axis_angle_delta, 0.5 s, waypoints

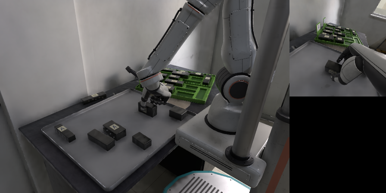R 429 84 57, 37 3 -93, 9 -100 1, 33, tips 21 29 177, 21 105 179, 9 62 105, -14 57 94, -30 55 85. Camera -193 732 573, 62 -63 -46, -71 -70 0

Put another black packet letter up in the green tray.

position: 0.0 0.0 0.0; rotation: 0.84 0.30 0.45 0.1; gripper: 1.9; thumb: 0.1 0.7 -0.1; index: 0.1 -0.8 -0.1; middle: 0.0 0.0 -0.1; ring: 0.0 0.0 0.0; little: 0.1 0.0 -0.1
